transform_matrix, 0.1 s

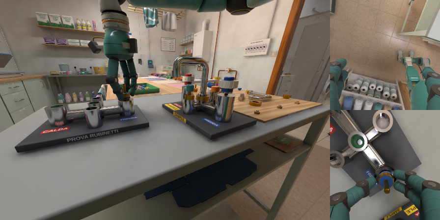R 507 -170 943, 3 -2 -100, 68 -74 4, 29, tips 0 -24 145, 12 23 147, -12 23 146. L 301 380 1116, 0 0 -100, 0 -100 0, 126, tips 0 75 145, 12 -74 147, -12 -74 147. Base. Head -38 20. Camera 176 -57 1010, 74 -58 -34, -62 -79 0
right matrix: 0.736 0.676 0.033 0.507 0.677 -0.736 -0.018 -0.170 0.012 0.036 -0.999 0.943; gripper: 0.029; thumb: 0.000 -0.024 0.145; index: 0.012 0.023 0.147; middle: -0.012 0.023 0.146
left matrix: 1.000 -0.001 0.004 0.301 -0.001 -1.000 0.003 0.380 0.004 -0.003 -1.000 1.116; gripper: 0.126; thumb: 0.000 0.075 0.145; index: 0.012 -0.074 0.147; middle: -0.012 -0.074 0.147
base: 0.000 0.000 0.000
head: -0.665 0.349

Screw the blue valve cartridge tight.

right matrix: 0.316 0.948 0.039 0.506 0.949 -0.316 -0.006 -0.171 0.007 0.039 -0.999 0.943; gripper: 0.030; thumb: 0.000 -0.023 0.145; middle: -0.012 0.022 0.146
head: -0.662 0.348
